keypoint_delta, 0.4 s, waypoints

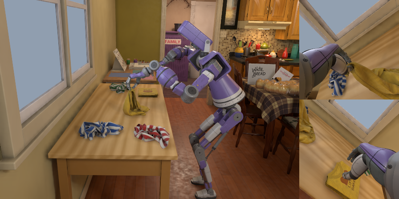R 70 447 2130, -17 98 -3, -97 -18 -18, 48, tips 15 15 124, 21 78 126, 4 78 126, -13 79 122. L -112 433 1621, -29 96 1, 96 29 0, 1, tips 15 -42 122, 21 -58 125, 4 -58 125, -12 -53 122. Base. Camera 1450, 1 30 95, 100 -2 0

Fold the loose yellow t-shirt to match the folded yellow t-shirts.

R500500500504501501496499499t500500500i500500500m500501500r500501500 L472555466509501500517505498t502490496i499509497m500504498r500500500
